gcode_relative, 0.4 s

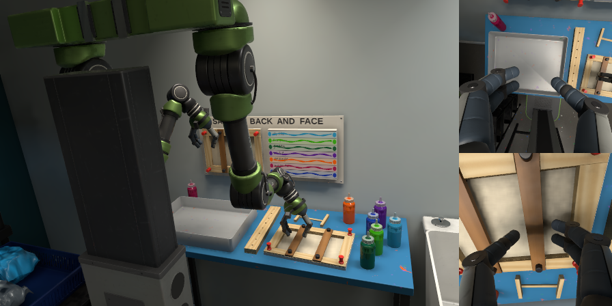R 505 -272 51, 0 0 -100, 7 100 0, 46, tips 0 -32 146, 12 31 147, -12 31 147. L 510 89 411, 34 8 -94, 0 -100 -9, 46, tips 0 32 145, 12 -31 147, -12 -31 147. Base. Camera -713 -571 805, 87 40 -30, 39 -92 -10

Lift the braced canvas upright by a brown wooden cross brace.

T1 G91 G1 X-0.2 Y-0.8 Z-21.4 A0.0 B0.0 C0.0 S37.4
T1 M100 (thumb) 0.0 5.3 0.0
T1 M100 (index) 0.0 -5.4 -0.1
T1 M100 (middle) 0.0 -4.9 -0.2
T2 G91 G1 X0.0 Y0.0 Z0.0 A0.0 B0.0 C0.0 S46.2
